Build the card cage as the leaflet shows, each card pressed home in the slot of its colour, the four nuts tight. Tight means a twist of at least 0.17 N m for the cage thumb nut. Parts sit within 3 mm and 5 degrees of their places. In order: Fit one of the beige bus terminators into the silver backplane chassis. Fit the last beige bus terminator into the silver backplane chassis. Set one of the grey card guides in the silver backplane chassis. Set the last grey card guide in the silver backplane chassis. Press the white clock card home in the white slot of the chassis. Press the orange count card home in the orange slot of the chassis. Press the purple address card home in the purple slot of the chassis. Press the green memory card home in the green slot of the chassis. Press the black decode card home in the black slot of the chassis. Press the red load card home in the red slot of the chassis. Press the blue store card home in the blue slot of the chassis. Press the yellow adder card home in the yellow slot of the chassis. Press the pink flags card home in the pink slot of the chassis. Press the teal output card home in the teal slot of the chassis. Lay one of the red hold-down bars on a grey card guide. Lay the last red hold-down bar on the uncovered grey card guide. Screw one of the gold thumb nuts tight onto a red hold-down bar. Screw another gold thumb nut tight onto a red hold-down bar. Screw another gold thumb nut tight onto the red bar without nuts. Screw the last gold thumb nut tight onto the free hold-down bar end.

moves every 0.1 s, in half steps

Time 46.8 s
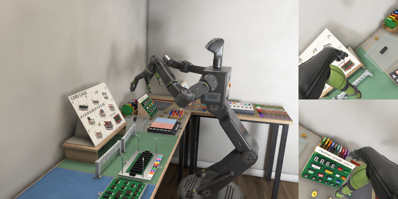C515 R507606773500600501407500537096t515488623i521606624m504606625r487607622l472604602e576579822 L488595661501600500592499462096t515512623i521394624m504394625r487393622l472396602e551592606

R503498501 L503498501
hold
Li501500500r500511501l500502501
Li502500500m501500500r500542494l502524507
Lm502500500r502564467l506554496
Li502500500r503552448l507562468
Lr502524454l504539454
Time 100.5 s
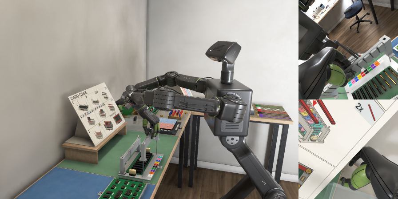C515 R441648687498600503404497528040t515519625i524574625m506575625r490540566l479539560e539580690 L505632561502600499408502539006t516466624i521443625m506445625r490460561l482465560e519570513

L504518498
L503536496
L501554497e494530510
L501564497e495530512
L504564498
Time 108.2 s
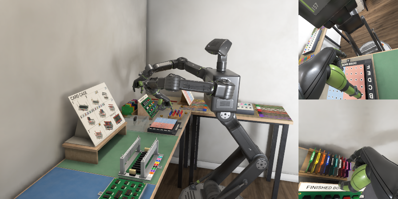C515 R475623781498600503418497557038t515510624i515583625m507543575r490540566l479539559e566567794 L527636683502600500401502484072t515512623i515394624m506457574r491460566l479461559e535574615

B493460500
B494466500
B495472499
B496478499
B497485500
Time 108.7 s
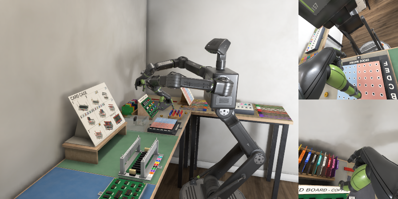C515 R478623797498600503418497557038t515510624i515583625m507543575r490540566l479539559e569567812 L530636699502600500401502484072t515512623i515394624m506457574r491460566l479461559e538574633

B499492500
hold
hold
hold
hold
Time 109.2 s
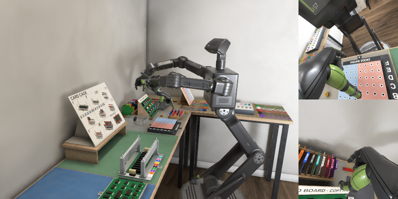C515 R478623797498600503418497557038t515510624i515583625m507543575r490540566l479539559e569567814 L530637699502600500401502484072t515512623i515394624m506457574r491460566l479461559e538574635

hold
hold
hold
hold
hold
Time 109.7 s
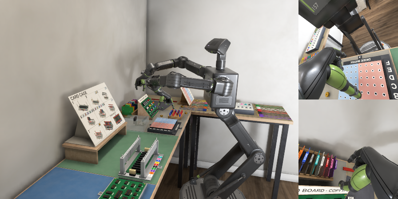C515 R478623798498600503418497557038t515510624i515583625m507543575r490540566l479539559e569567814 L530636700502600500401502484072t515512623i515394624m506457574r491460566l479461559e538574635

hold
hold
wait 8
R485518488500490500500 Lt500498500i500504501
R464542474497478499500 Lt500489501i500518502
R448562464496468497500 Lt500487501
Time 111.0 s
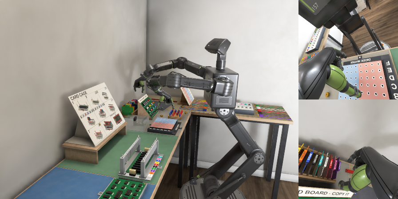C515 R474628795499600502414498550038t515510624i515583625m507543575r490540566l479539559e566569812 L530636700502600500401502484065t515509624i515400625m506457574r491460566l479461559e538574635

R440568461497464499500 Lt500485501i500514501
R449558466497468499500 Lt500487500i500504500
R464542474498476501500 Lt500494500i500504500
R481520485 Lt500495500i500503500
R497504495501496502500 Lt500494500i500505500r500500499
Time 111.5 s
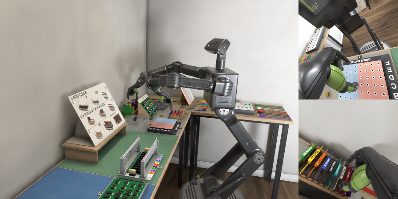C515 R462642788500600500404500528038t515510624i515583625m507543575r490540566l479539559e557577804 L530636700502600500401502484042t516492624i515415626m506457574r491460566l479461559e538574635

Lt501480498i501517498m500500497r500500497l500499498
R502496499500500500500 Lt500494500i500506500m500500499r500500499l500499500
Lt499504500i499496500m500500501r500500501l500500501
Lm500500502
hold
